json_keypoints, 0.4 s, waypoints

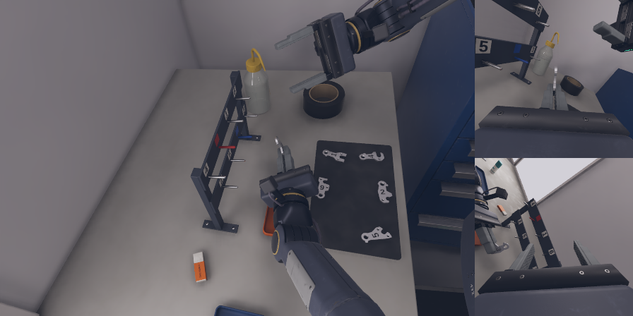R 486 -408 273, 88 45 -13, 30 -34 89, 80. L 500 -335 94, 12 -99 -6, -92 -13 36, 4. Camera 472 96 631, 20 -60 -78, -98 -12 -15
{"right": {"points": [380.4, -462.2, 287.9, 471.5, -391.2, 228.2, 501.5, -425.2, 317.0]}, "left": {"points": [485.6, -215.7, 101.0, 488.7, -336.2, 98.2, 510.4, -333.2, 89.6]}}

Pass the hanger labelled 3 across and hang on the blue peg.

{"right": {"points": [387.4, -470.4, 308.9, 487.3, -410.6, 251.1, 511.4, -447.4, 340.5]}, "left": {"points": [505.6, -244.9, 83.0, 522.0, -364.2, 80.8, 540.9, -359.8, 74.6]}}
